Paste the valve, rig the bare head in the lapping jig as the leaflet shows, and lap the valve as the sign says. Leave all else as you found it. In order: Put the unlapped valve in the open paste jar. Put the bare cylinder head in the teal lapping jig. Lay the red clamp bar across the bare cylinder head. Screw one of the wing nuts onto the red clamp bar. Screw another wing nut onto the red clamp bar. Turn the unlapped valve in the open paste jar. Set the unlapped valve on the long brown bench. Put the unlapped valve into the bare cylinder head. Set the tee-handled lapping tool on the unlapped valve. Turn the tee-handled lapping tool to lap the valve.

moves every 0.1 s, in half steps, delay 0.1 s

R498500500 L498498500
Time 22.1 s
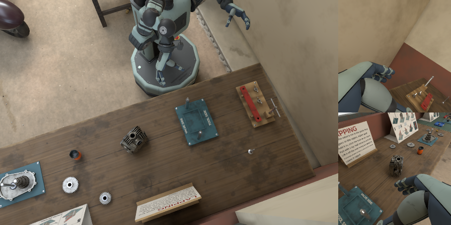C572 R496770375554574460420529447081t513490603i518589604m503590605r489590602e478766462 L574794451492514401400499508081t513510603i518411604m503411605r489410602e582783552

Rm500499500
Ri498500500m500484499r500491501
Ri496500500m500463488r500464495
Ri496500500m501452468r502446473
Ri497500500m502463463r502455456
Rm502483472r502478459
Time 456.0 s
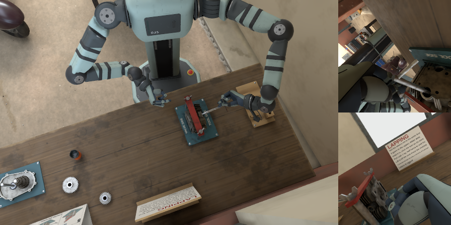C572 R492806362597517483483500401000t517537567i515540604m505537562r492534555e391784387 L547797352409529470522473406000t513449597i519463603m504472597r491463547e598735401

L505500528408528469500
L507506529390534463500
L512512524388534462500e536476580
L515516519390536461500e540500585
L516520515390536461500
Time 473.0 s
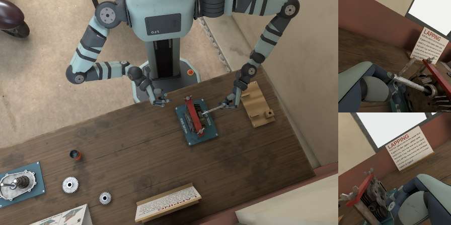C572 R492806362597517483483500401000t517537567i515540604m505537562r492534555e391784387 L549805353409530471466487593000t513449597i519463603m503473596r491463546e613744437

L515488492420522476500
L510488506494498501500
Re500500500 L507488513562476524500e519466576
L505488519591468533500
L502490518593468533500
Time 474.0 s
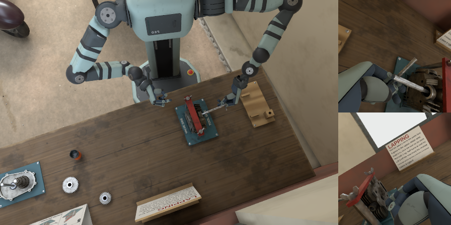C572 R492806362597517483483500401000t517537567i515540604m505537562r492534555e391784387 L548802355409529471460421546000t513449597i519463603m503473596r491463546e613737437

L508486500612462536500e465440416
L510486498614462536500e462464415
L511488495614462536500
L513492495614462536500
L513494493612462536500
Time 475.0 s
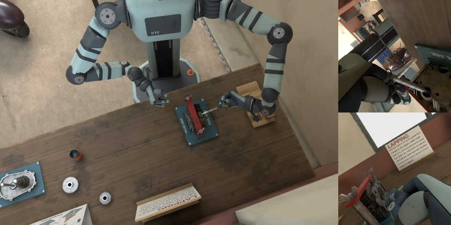C572 R492807362597517483483500401000t517537567i515540604m505537562r492534555e391784387 L547797352409529471523477405000t513449597i519463603m503473596r491463547e598736401

L505506530392532463500
L511512526390534461500
L515516521390536461500
L516520515390534461500e537506582
L517522512390534461500e540536587
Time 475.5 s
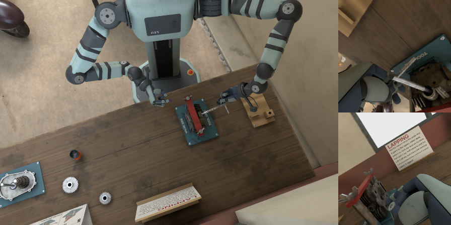C572 R492806362597517483483500401000t517537567i515540604m505537562r492534555e391784387 L546800356409529470479406474000t513449597i519463603m503473596r491464547e606724421

L518520508390534461500
L519520502392532463500
L520518497396530464500
L521516495401528465500
L520512491403528466500
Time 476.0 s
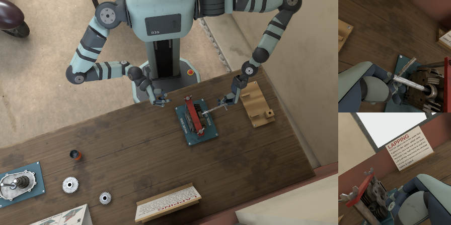C572 R492806362597517483483500401000t517537567i515540604m505537562r492534555e391784387 L548803356409529470459431559000t513449597i519463603m503473596r491464546e613738438

L522508488406526468500
L521506486408524469500
L521500485404526470500
L519492485395530466500
L512490491411526473500
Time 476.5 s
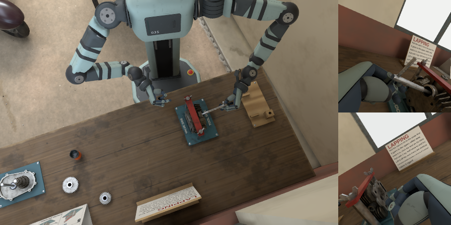C572 R492806362597517483483500401000t517537567i515540604m505537562r492534555e391784387 L550805351409530470475520595000t513449597i519463603m503473596r491463547e611748426

L503494497452512487500
L496498499
L490500500496500501500
L487500499
hold
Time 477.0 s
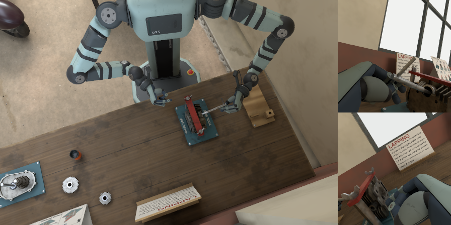C572 R493806363597517484483500401000t517537567i515540604m505537562r492534555e392784387 L549805350410529468482541589000t513449597i519463603m503474596r491463546e608753420

hold
hold
Lm500503498
L501496504
L508494506
L512492507
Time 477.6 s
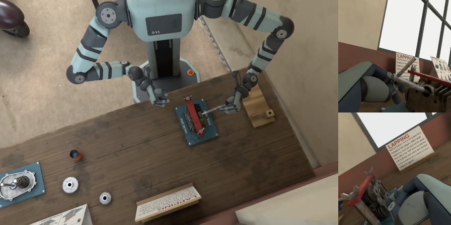C572 R493806362597517483483500401000t517537567i515540604m505537562r492534555e391784387 L549805350410529469482541589000t513449597i519463603m504474596r491463546e608753419

L514492507
L510492508521494509500
L509492512559480521500
Re500498500 L504490517588470530500e526450599
L503490520595468534500
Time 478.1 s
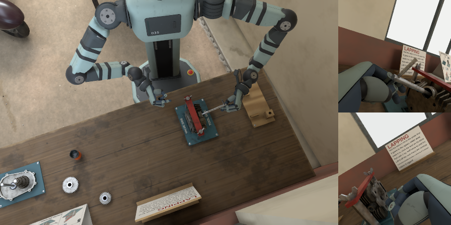C572 R492806362597517483483500401000t517537567i515540604m505537562r492534555e391784387 L550804351410530469472514595000t512449597i519463603m504473596r491463547e610748425

L502490518595470534500
L503490512597468534500
L504490507599466533500
L505488505603466534500
L505488505608464535500e477416425
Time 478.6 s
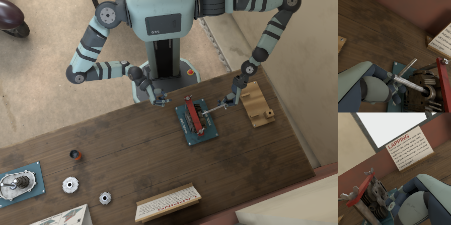C572 R492806363597517483483500401000t517537567i515540604m505537562r492534555e391784387 L548803355409529470458431559000t513449597i519463603m504473596r491463546e613740440

L507486502611462534500e467422417
L508486500614462536500e462442415
L510488498614462536500
L511488495612462536500
L513490495613462534500
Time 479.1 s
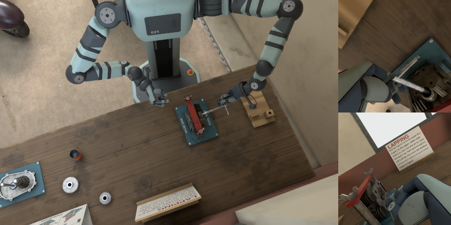C572 R492806362597517483483500401000t517537567i515540604m505537562r492534555e391784387 L547799355409529471483409462000t512449597i519463603m504473596r491463547e605723419

L515494492614462536500
L515496492614462536500
L513494495610462535500
L512496505551482516500
L507498519466508488500
